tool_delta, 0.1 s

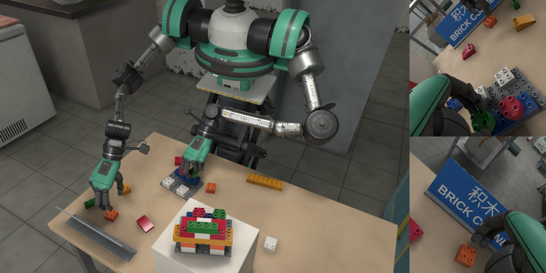R -286 741 608, 1 100 1, -40 1 -92, 45, tips 15 17 124, 24 77 125, 6 77 125, -10 40 66, -22 40 59. L -43 750 741, 2 100 -1, 60 -1 80, 23, tips 14 -28 124, 24 -66 125, 7 -67 125, -10 -43 56, -22 -42 51. Base. Camera 812, 0 63 78, 100 0 0

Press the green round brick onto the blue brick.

R491518516499500497499t500500500i500500500r500501500l501500500 L499501503500500500485t505464484i497518494m498519492r500500500l500500500 B500500500
